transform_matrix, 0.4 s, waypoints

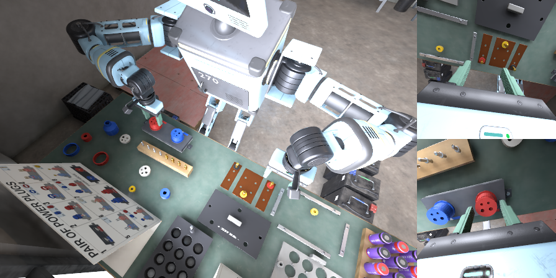R 345 -184 71, 0 0 -100, 0 -100 0, 58. L 377 360 174, -1 -1 -100, 1 -100 1, 68. Base. Camera 686 270 754, -47 -25 -85, -51 86 3
right matrix: 1.000 -0.003 -0.002 0.345 -0.003 -1.000 0.000 -0.184 -0.002 0.000 -1.000 0.071; gripper: 0.058
left matrix: 1.000 0.006 -0.006 0.377 0.006 -1.000 -0.012 0.360 -0.006 0.012 -1.000 0.174; gripper: 0.068
base: 0.000 0.000 0.000

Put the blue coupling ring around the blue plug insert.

right matrix: 1.000 -0.003 -0.002 0.415 -0.003 -1.000 0.000 -0.242 -0.002 0.000 -1.000 0.105; gripper: 0.062
